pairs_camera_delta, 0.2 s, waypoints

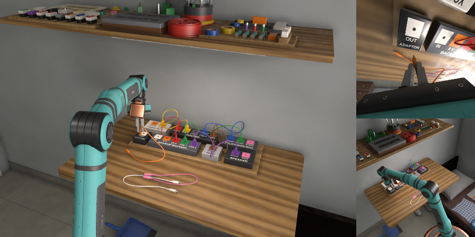R -184 55 1476, 5 99 9, 99 -6 12, 10. Base. Camera 864, 1 -88 -48

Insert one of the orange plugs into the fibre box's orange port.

position x=+9 y=-49 z=+11 rotation rx=-3.8 ry=-14.5 rz=-9.5 grip=-9 | base forward=+0 left=+0 turn_left=+0.0
